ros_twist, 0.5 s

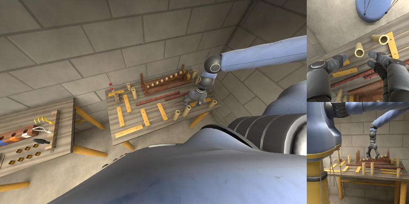R 428 -428 209, 0 0 -100, 44 90 0, 57, tips 0 -41 177, 15 39 178, -15 39 178. Base. Head -16 58. Camera 120 -28 908, 50 -14 -85, -28 -96 0

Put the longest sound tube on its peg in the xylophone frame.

twist: {linear: {x: -0.001, y: 0.007, z: -0.031}, angular: {x: 0.00, y: 0.00, z: 0.00}}
gripper: {position: 0.048}
thumb: {thumb_x: 0.000, thumb_y: 0.010, thumb_z: 0.000}
index: {index_x: 0.000, index_y: -0.011, index_z: 0.000}
middle: {middle_x: 0.000, middle_y: -0.011, middle_z: 0.000}
cmd_vel: {linear: {x: 0.000, y: 0.000}, angular: {z: 0.000}}
head: {pan: 0.00, tilt: 0.00}
